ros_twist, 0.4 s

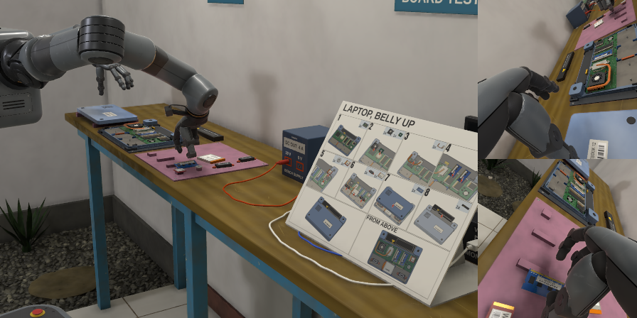R 446 -335 30, 0 -1 -100, 34 94 0, 29, tips 17 15 108, 27 78 109, 6 44 75, -13 40 67. L 590 319 124, 11 -24 -97, -38 89 -26, 96, tips 17 13 122, 29 -106 123, 6 -107 125, -18 -107 121. Base. Camera -518 -1682 490, 63 73 -27, 76 -65 0

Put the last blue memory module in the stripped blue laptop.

right_twist: {linear: {x: 0.010, y: -0.016, z: 0.023}, angular: {x: 0.00, y: 0.03, z: 0.02}}
right_gripper: {position: 0.057}
right_thumb: {thumb_x: -0.001, thumb_y: -0.051, thumb_z: 0.041}
right_index: {index_x: 0.002, index_y: 0.054, index_z: 0.042}
right_middle: {middle_x: 0.000, middle_y: 0.000, middle_z: 0.000}
right_ring: {ring_x: 0.000, ring_y: 0.000, ring_z: 0.000}
left_twist: {linear: {x: 0.000, y: 0.000, z: 0.000}, angular: {x: 0.00, y: 0.00, z: 0.00}}
left_gripper: {position: 0.096}
left_thumb: {thumb_x: 0.000, thumb_y: 0.000, thumb_z: 0.000}
left_index: {index_x: 0.000, index_y: 0.000, index_z: 0.000}
left_middle: {middle_x: 0.000, middle_y: 0.000, middle_z: 0.000}
left_ring: {ring_x: 0.000, ring_y: 0.000, ring_z: 0.000}
cmd_vel: {linear: {x: 0.000, y: 0.000}, angular: {z: 0.000}}
